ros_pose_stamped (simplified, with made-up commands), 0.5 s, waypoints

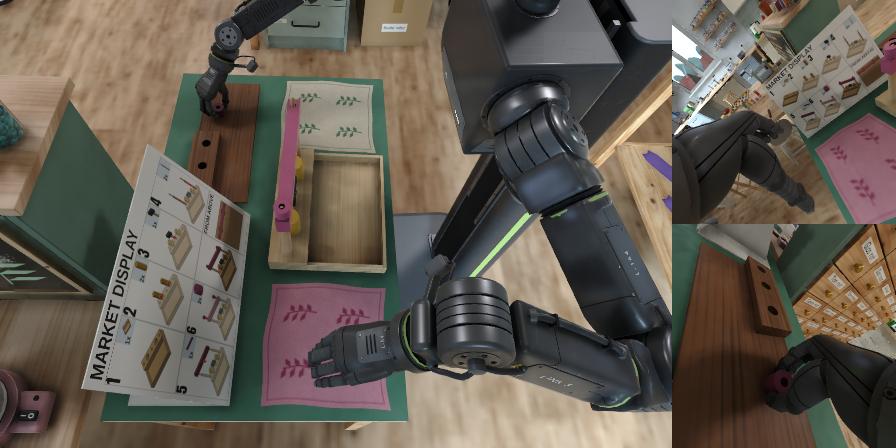R 630 -261 782, 0 0 -100, 71 70 0, 24, tips 13 17 105, 20 54 106, 5 55 106, -8 34 55, -18 33 50. L 344 453 1085, 0 0 -100, -100 0 0, 81, tips 13 10 103, 18 -89 104, 3 -90 105, -11 -90 102, -24 -88 86. Base. Camera 397 559 1644, -6 -47 -88, -100 6 4
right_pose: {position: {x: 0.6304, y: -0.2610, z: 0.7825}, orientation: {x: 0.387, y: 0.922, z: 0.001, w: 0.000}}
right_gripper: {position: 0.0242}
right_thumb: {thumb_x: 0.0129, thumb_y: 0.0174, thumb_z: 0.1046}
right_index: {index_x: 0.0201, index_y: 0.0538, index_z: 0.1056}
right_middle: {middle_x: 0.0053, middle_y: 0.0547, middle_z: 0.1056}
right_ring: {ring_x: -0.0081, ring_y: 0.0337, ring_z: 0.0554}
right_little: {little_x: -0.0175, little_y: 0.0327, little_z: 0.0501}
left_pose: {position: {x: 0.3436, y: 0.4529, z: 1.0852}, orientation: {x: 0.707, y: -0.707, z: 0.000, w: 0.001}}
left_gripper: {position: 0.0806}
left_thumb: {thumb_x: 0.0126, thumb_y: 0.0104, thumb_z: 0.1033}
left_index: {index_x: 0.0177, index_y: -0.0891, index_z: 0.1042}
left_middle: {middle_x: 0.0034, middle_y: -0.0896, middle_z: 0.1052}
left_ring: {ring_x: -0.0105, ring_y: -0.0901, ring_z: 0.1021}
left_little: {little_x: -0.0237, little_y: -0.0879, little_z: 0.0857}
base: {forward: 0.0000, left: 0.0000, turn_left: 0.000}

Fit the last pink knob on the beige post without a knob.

right_pose: {position: {x: 0.6118, y: -0.2454, z: 0.8517}, orientation: {x: 0.347, y: 0.938, z: 0.000, w: 0.001}}
right_gripper: {position: 0.0072}
right_thumb: {thumb_x: 0.0139, thumb_y: 0.0331, thumb_z: 0.1014}
right_index: {index_x: 0.0187, index_y: 0.0478, index_z: 0.1034}
right_middle: {middle_x: 0.0053, middle_y: 0.0488, middle_z: 0.1029}
right_ring: {ring_x: -0.0081, ring_y: 0.0337, ring_z: 0.0520}
right_little: {little_x: -0.0167, little_y: 0.0327, little_z: 0.0467}
left_pose: {position: {x: 0.3437, y: 0.4529, z: 1.0851}, orientation: {x: 0.707, y: -0.707, z: 0.001, w: 0.002}}
